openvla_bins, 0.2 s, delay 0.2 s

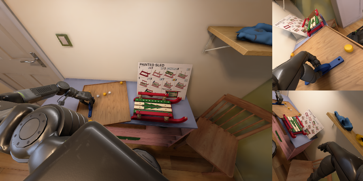R 600 95 246, 0 66 75, -35 -71 62, 96, tips 15 -12 123, 21 106 124, 4 106 125, -13 107 122, -28 104 102. L -368 111 724, 1 66 75, -98 14 -12, 8, tips 15 -35 124, 24 -58 125, 6 -58 125, -10 -40 61, -21 -39 55. Base. Head 34 49. Camera 659, 0 -66 -75

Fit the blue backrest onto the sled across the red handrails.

128 128 128 128 128 128 255 128 128 128 128 128 128 128 128 128 128 128 128 128 128 128 129 125 125 128 128 128 0 128 128 128 128 128 128 128 128 128 128 127 127 128 128 127 128 128 128 128 128
